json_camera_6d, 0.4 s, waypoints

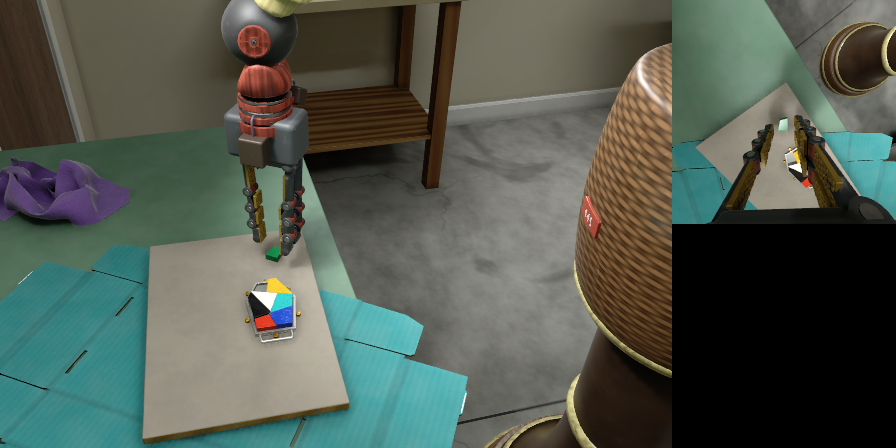R -84 9 847, 0 80 60, 94 21 -27, 33. Camera 584, 0 -79 -61
{"arm": {"position": [-0.084, 0.009, 0.847], "rotation": [0.344, -0.562, 0.752, 0.939, 0.207, -0.274], "gripper": 0.033}}

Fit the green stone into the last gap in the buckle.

{"arm": {"position": [-0.084, 0.009, 0.852], "rotation": [0.360, -0.564, 0.743, 0.933, 0.220, -0.285], "gripper": 0.033}}
